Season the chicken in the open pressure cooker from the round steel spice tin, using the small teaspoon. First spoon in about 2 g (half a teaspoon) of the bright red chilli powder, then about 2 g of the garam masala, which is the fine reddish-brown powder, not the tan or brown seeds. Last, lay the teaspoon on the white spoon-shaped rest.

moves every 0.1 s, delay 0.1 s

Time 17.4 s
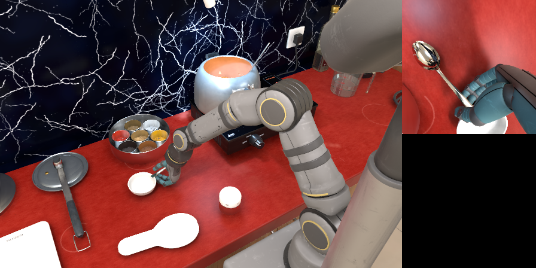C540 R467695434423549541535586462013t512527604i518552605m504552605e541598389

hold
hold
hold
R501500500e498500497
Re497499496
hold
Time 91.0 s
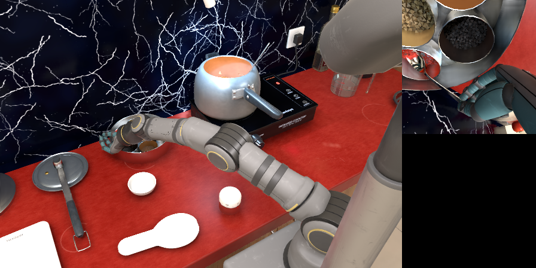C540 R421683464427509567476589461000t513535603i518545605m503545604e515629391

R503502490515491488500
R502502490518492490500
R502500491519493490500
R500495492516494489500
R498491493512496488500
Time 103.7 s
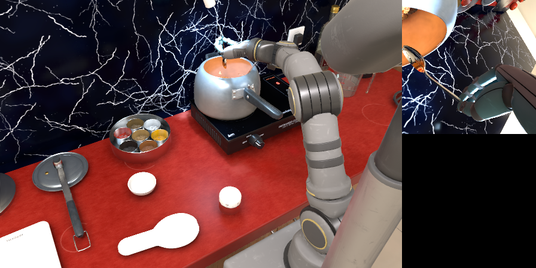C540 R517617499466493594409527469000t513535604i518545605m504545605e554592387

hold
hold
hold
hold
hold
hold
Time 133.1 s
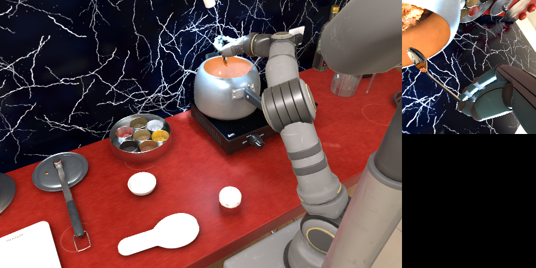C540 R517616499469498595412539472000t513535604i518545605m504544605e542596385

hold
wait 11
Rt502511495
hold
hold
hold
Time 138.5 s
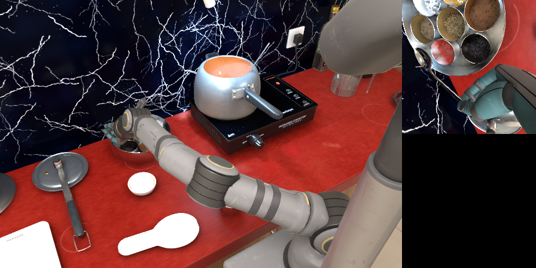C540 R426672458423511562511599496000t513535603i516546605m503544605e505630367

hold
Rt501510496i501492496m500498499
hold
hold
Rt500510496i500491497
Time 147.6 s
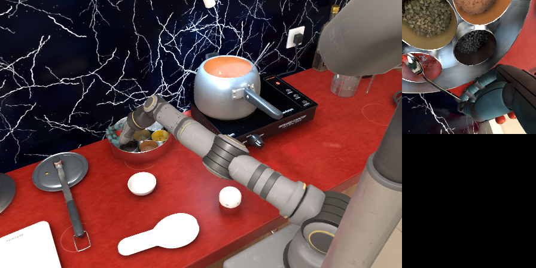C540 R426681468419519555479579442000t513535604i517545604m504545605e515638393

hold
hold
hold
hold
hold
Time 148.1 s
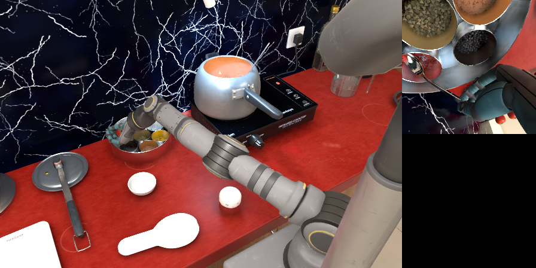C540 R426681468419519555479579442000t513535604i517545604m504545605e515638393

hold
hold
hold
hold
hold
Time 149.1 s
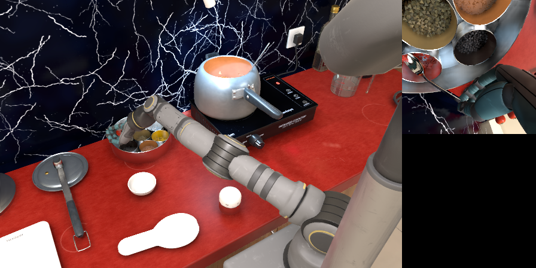C540 R426681468419519555479579442000t513535604i517545604m504545605e515638393

hold
hold
hold
hold
hold
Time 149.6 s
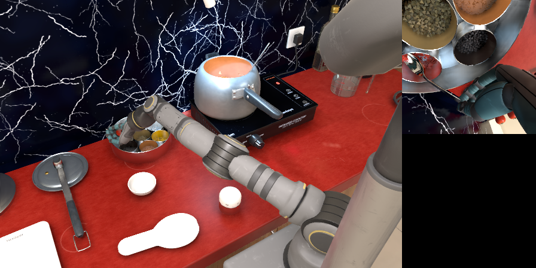C540 R426681468419519555479579442000t513535604i517545604m504545605e514638393

hold
hold
hold
hold
hold
hold
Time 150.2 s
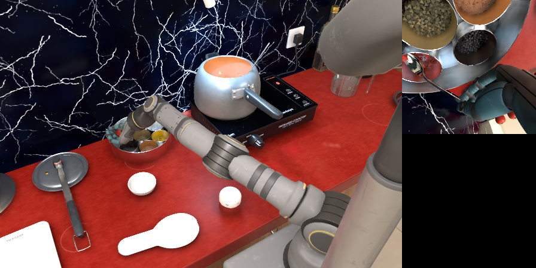C540 R426681468419519555479579442000t513535604i517545604m504545605e514638393

hold
hold
hold
hold
hold
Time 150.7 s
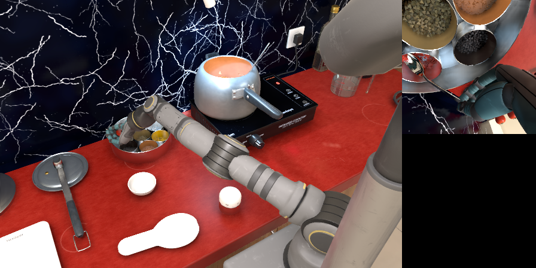C540 R426681468419519555479579442000t513535604i517545604m504545605e514638393

hold
hold
hold
hold
hold
hold
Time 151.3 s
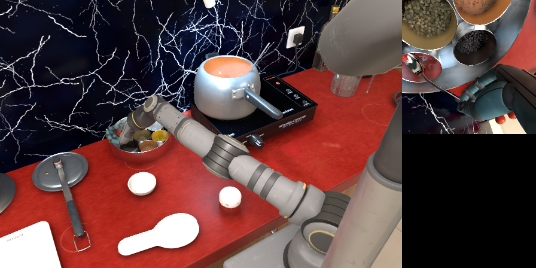C540 R426681468419519555479579442000t513535604i517545604m504545605e514638393

hold
hold
hold
hold
hold
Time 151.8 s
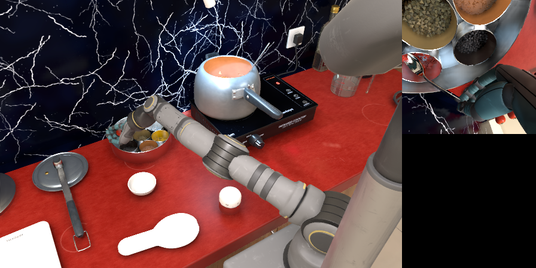C540 R426681468419519555479579442000t513535604i517545604m504545605e514638393

hold
hold
Ri500494498m500495498
hold
hold
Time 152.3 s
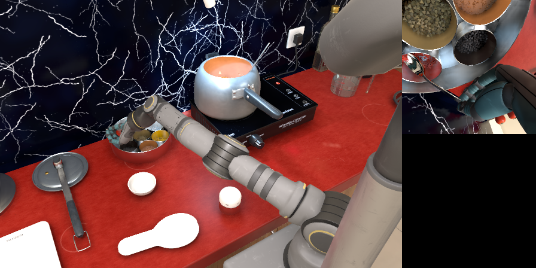C540 R426681468419519555479579442000t513535604i518545605m503545605e514638393

hold
hold
hold
hold
hold
hold
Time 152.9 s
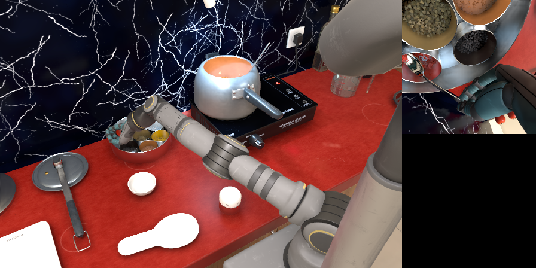C540 R426681468419519555479579442000t513535604i518545605m503545605e514638393

hold
hold
hold
hold
hold
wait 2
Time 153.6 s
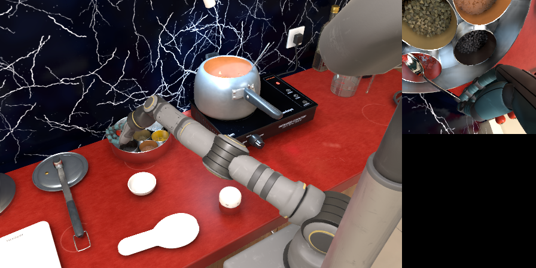C540 R426681468419519555479579442000t513535604i518545605m503545605e514638393

hold
hold
hold
hold
hold
hold
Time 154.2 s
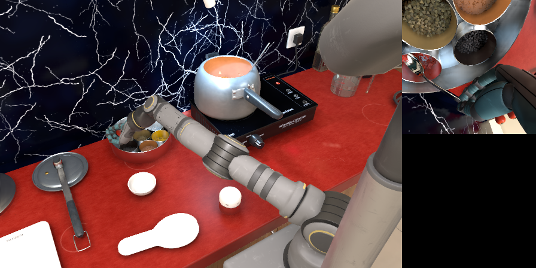C540 R426681468419519555479579442000t513535604i518545605m503545605e514638393

hold
hold
hold
hold
hold
hold
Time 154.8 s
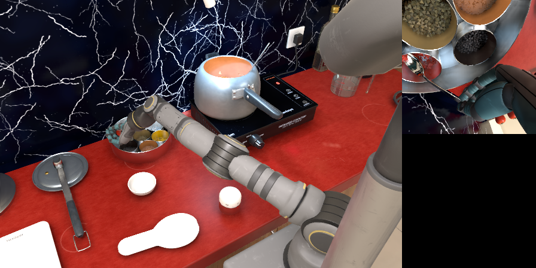C540 R426681468419519555479579442000t513535604i518545605m503545605e514638393

hold
hold
hold
hold
hold
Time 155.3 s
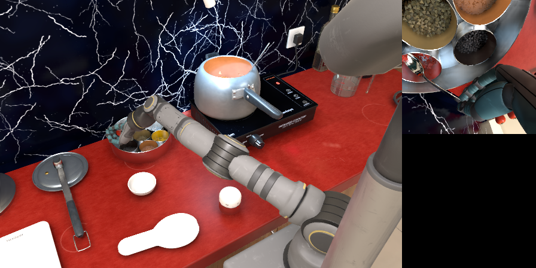C540 R426681468419519555479579442000t513535604i518545605m503545605e514638393

hold
hold
hold
hold
hold
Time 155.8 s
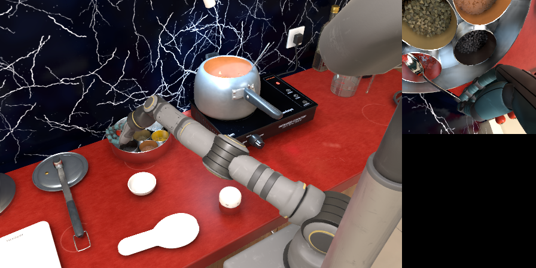C540 R426681468419519555479579442000t513535604i518545605m503545605e514638393

hold
hold
R500496502499504501500
R498493504498508503500
R498490505497511504500
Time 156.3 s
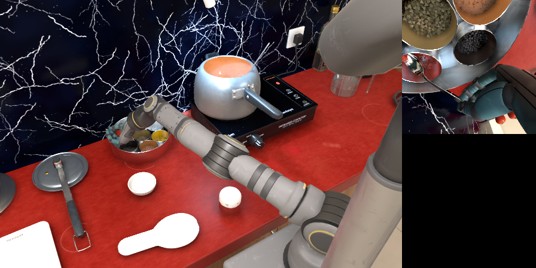C540 R426680468419519556478579442000t513535604i518545605m503545605e514638393

R498489505496513506500
R498489504494514507500i499493497m501495497
R498489503492516509500
R499490503490517510500
R500490503490517510500e495491488
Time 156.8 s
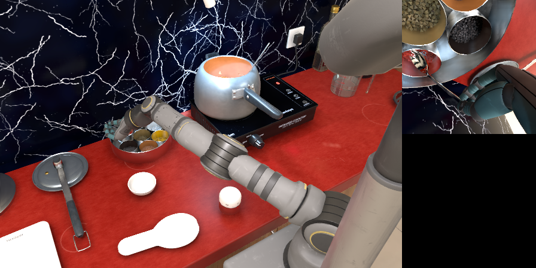C540 R425676470429517569462572443000t514535604i518545605m504544605e513635390

R501491502490517511500
R502492502491516511500
R503496501493512510500
R503500499495507506500m500497498
R500504497500503500500
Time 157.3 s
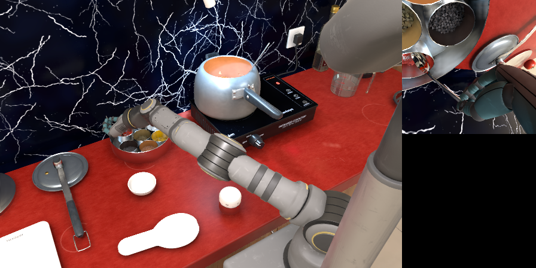C540 R426673471444517581439557445000t514535604i518546605m504544604e512631386

R498506495505501494500
R497509495510501490500
R497510496513501489500
R499510497513498489500
R502510499511495489500
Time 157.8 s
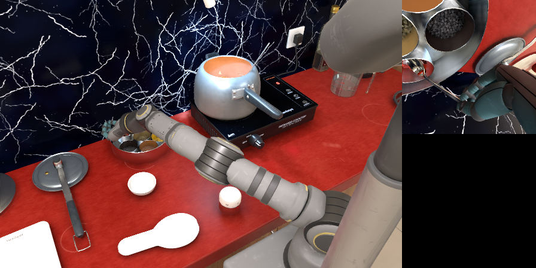C540 R425676470447515584441565451000t514535604i518545605m504545604e510631382

R504508500509489489500
R504505501505486491500
R503496504498486496500
R502488507492489502500
R501484507488493507500
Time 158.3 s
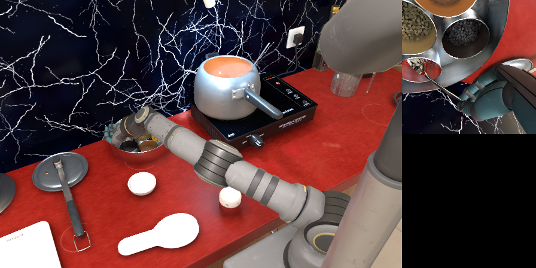C540 R425679469438514577457577452000t514535604i518545605m504545604e510633384

R501485505486496510500t501510496
R501488503486498511500
R501490502486499512500
R500495501489499510500
R499499500493500507500
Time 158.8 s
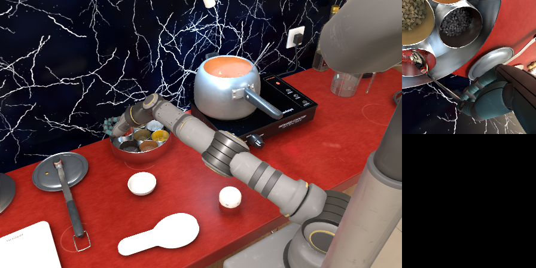C540 R425674471431519570452561437000t514535604i518546605m504544604e514634392

R498504497500499501500e498504497
R498507496507499495500
R498509495512499490500
R498510496514499488500
R499509498513499489500
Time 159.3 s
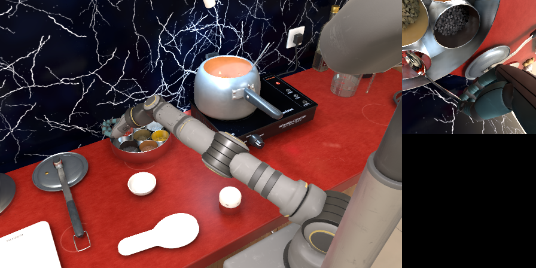C540 R424675470430518569453561437000t513535604i518545605m504545604e514635391

R500509499512500490500
R501509500511500492500
R502508501510500492500
R503506502508500493500
R504503503507499493500
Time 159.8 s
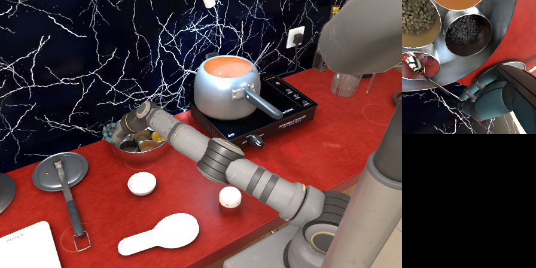C540 R424679469432516572463577448000t513535604i518545605m504545604e511636387

R504501503508498492500
R504500502509497491500t501511496i499492497
R503499500511496490500t501513495i499491496m500495498
R501499496512496489500t502515494i499489495
R499499494514497488500t501513495i500490496m500496499
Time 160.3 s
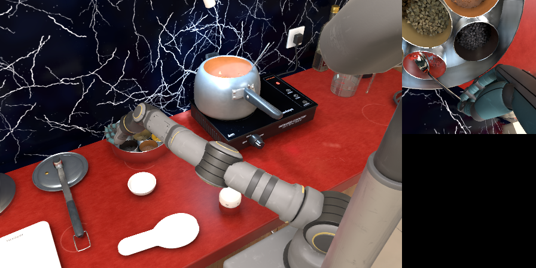C540 R425680470432515572474587457000t513535604i517546605m504544604e510636385

R497499491515497488500t501510496i500492497m500498499
R497500491517497488500
R497500490517497488500t500510496e490506479
R496499490516498489500e490509480
R494497490515498490500
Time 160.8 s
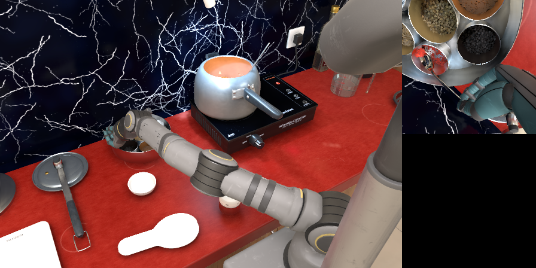C540 R424680467431512571492597476000t514535604i517546605m504544604e507637379

R494496491514498490500
R494495491513499491500
R496497493509499494500
hold
hold
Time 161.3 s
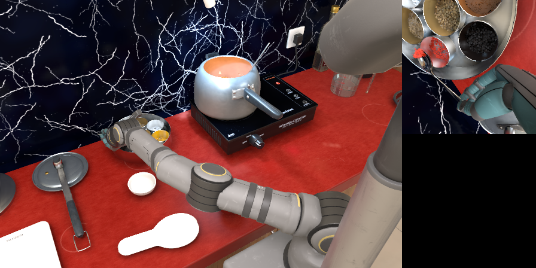C540 R421679463430508571506600495000t514535604i517546605m504544605e504641372

R501499501
hold
hold
hold
hold
hold
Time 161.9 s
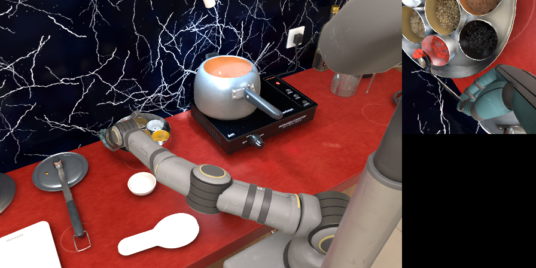C540 R421679462430507571507600497000t514535604i517546605m504544605e504641372

hold
hold
hold
hold
hold
hold
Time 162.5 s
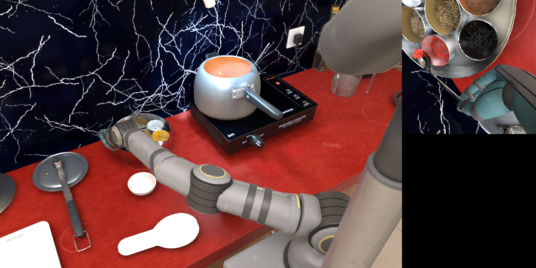C540 R421679462430507571507600497000t514535604i517546605m504544605e504641372

hold
hold
hold
Rt499510496i500491496m500498499
hold
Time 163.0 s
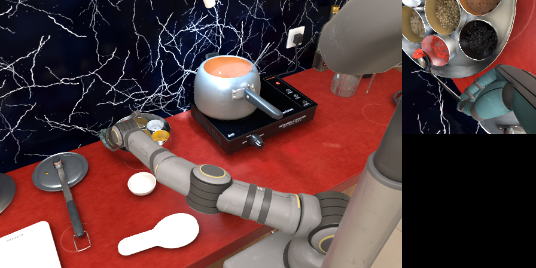C540 R421679462430507571507600497000t514535604i517546605m504544605e504641372

hold
hold
hold
hold
hold
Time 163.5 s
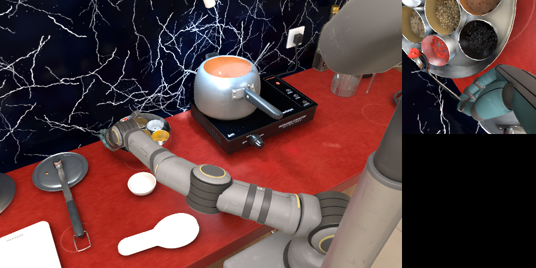C540 R421679462430507571507600497000t513535604i517546605m504545605e504641372

hold
hold
hold
hold
hold
hold
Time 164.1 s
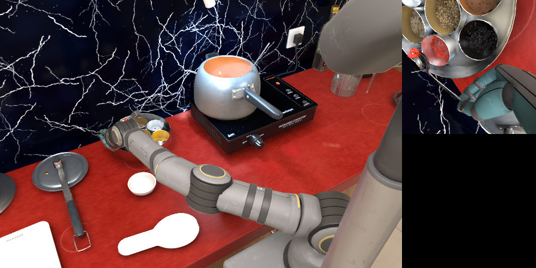C540 R421679462430507571507600497000t513535604i517546605m504545605e504641372

hold
hold
hold
hold
hold
hold
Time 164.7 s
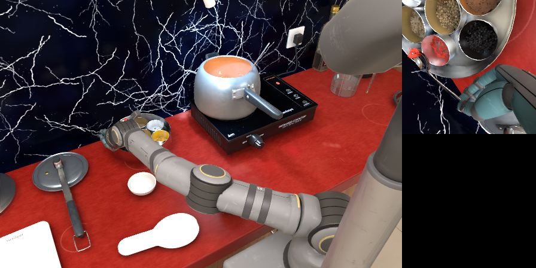C540 R421679462430507571507600497000t513535604i517546605m504545605e504641372

hold
hold
hold
hold
R503497501495497503500
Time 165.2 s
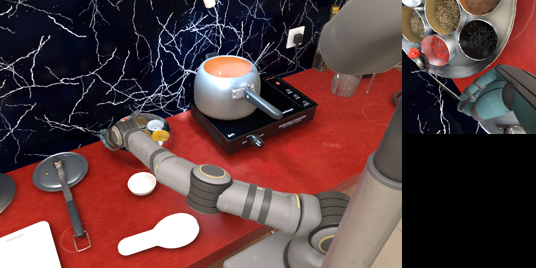C540 R421679462430507571507600497000t513535604i517546605m504545605e504641372

R505495501490495507500
R507493501487493509500
R507493501485492510500
R507493502485492510500
R507492503484492510500
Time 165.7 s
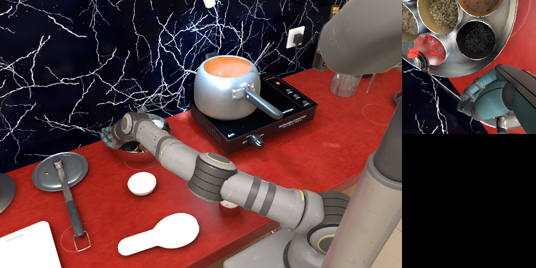C540 R423677462424510565498598482000t513535604i517546605m504545605e506634375

R507492504484492510500
R507494505483492509500
R508497506483492510500
R509501507483492511500
R510503509483492511500
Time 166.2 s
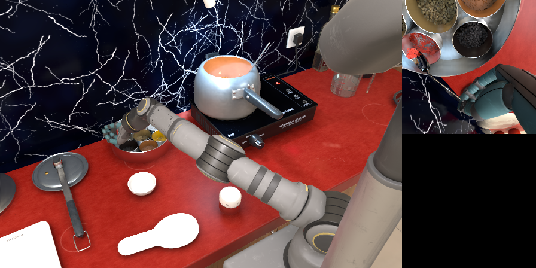C540 R425676464416513553487590459000t513535604i517546605m504545605e511630384

R509505509483492511500
R507506508485494510500
R504507506488497509500
R503508505495499506500
R503508504502500502500
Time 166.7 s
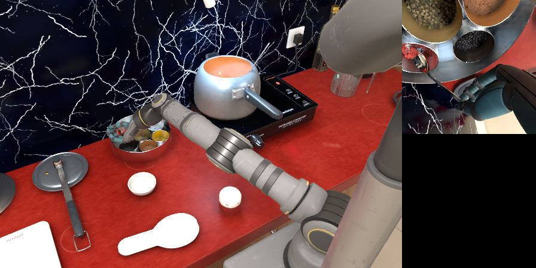C540 R428678466411510544479577440000t513535604i517546605m504545605e517635395

R503507503507500498500
R503505503509501496500e493499491
R503502504511500493500
R502500503513500491500
R500497500515500491500
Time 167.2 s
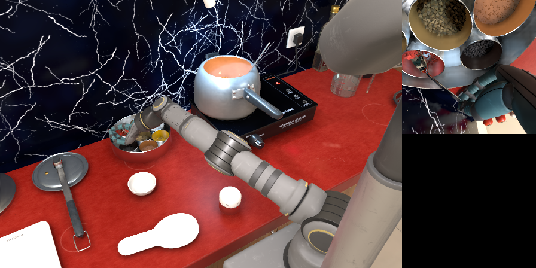C540 R429680468411509545483584448000t513535604i517546605m504545605e516636394

R497497497517501491500
R495498493518501491500t501511496m500497499
R494498492518502490500t501513495i499490496m500496499
R494499493515502490500t502515493i499489495m500496498
R495499495512502491500t501510496i500492497m500498499
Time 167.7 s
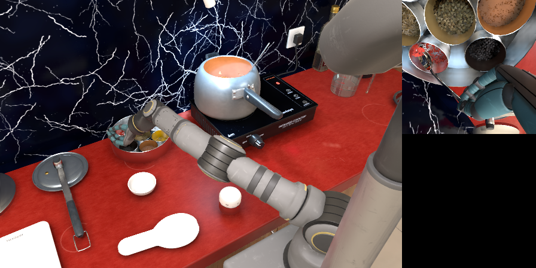C540 R427680466413510548494595470000t513535604i517546605m504544605e512633387

R496500496510502492500
R496500496509503492500
R495499495510506491500t500510496
R493497493512509491500
R491495492514511490500
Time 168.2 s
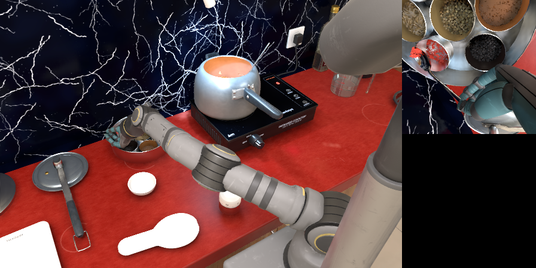C540 R425680464417514554506599484000t514535604i518546605m504545605e509634381

R491494492513511491500
R493495494510509494500
hold
hold
hold
